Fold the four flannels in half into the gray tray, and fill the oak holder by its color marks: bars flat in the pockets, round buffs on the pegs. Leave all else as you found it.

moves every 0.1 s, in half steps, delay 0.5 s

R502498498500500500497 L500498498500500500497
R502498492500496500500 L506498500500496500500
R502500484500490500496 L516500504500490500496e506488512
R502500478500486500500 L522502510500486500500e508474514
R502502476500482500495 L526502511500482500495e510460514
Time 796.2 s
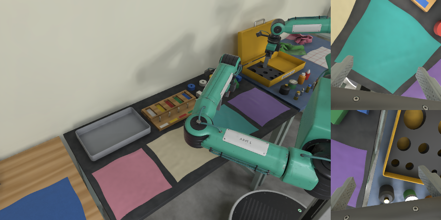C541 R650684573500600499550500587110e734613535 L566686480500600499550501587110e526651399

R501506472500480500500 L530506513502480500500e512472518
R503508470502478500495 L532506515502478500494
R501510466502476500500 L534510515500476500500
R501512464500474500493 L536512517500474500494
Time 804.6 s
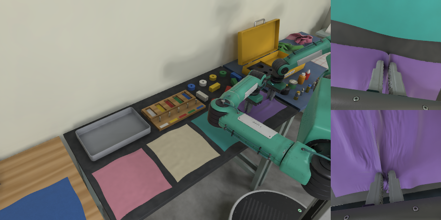C541 R651722533501600500444500583010e734626541 L611722505500600500444500583009e553660432

hold
hold
hold
hold
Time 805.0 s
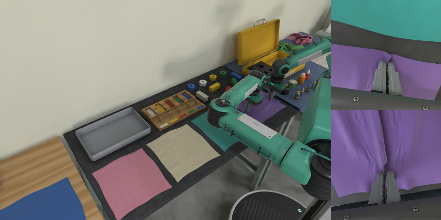C541 R651722533500600499443501582004e735626541 L611722505500600500444500583002e553660432

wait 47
R500494502 L500494498
R500484502 L500482498
R502474498 L500472496
R502468496 L502468494
R502464496 L502464496
R502462498 L500460498
R502458498 L500458498
R502456498 L500456498
R500454498 L500454496
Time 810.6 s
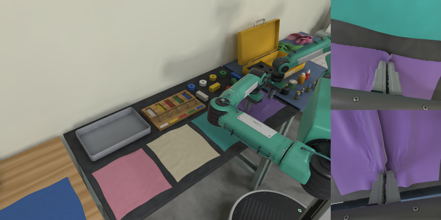C541 R651718533500600500443500582003e736623539 L611718505500600500444500583002e553657432

R502454498 L500452496
R502454496 L500454496
R502452498 L500454498
R500454498 L500454498
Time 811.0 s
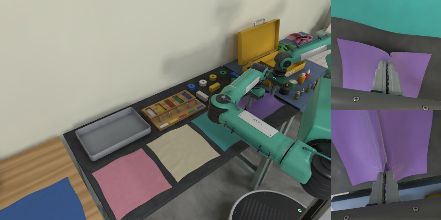C541 R651710533499600500443500583003e738619535 L611710505500600500444500583002e553652432

R500456498500500498500 L500456496
R502458498 L500456496
R502462498 L500460496
R502464498 L502464498
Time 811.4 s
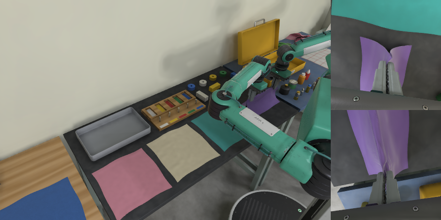C541 R651699533499600500444500583003e741616531 L611700505500600500443500582002e553647432

R502468498 L500468498
R500472498 L500472496
R500476498 L500476496e506480502
R502484498 L500484496e504482500
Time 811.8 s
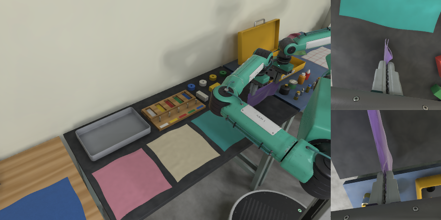C541 R651690533500600500443500582003e742614529 L611690505501600500443500582002e554642432

hold
hold
hold
hold
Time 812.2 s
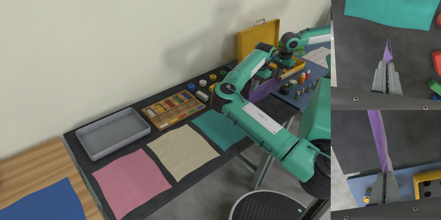C541 R651684533500600500443500582003e743613528 L611684505501600500443500582002e554638432

B501504498
B502512493
B504522488
R498496492 B506530484
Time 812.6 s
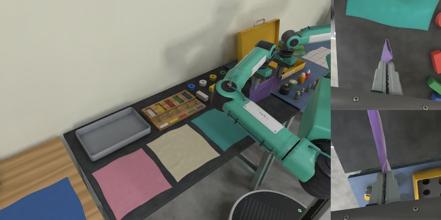C541 R651682533500600499443500582003e743613527 L611682505501600500443500582002e554637432

B508538480
B510545476
B511551473
B512556469
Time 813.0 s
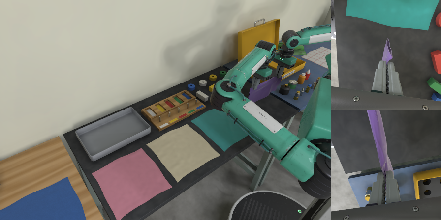C541 R651683531500600499445501583003e742613522 L610683504500600500445501583002e551637430

B513560467
B514564465
B515566464
B515568463
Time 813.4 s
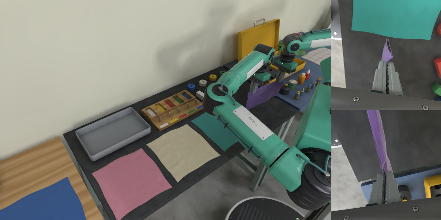C541 R647683518500600499450501587003e737613502 L604682493501600500450500587002e540637423

B515567464
B515567464
B514563466
B513560468
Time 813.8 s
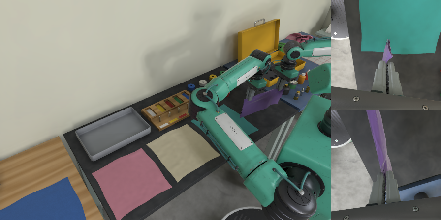C541 R640683499500600499459500591003e728613473 L596682479500600500459500591002e524637415

B512554471
B511550473
B509543476
B507535481
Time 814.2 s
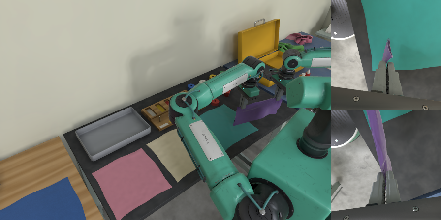C541 R630683479500600499470500595003e715613443 L584682464500600500470500595002e506637409

B505527486
B504519490
B502510494
hold
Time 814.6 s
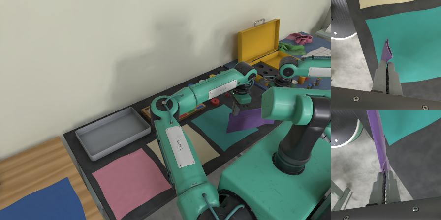C541 R621683464500600499478500598003e703613422 L573683453500600500478500598002e492637406

hold
hold
hold
hold
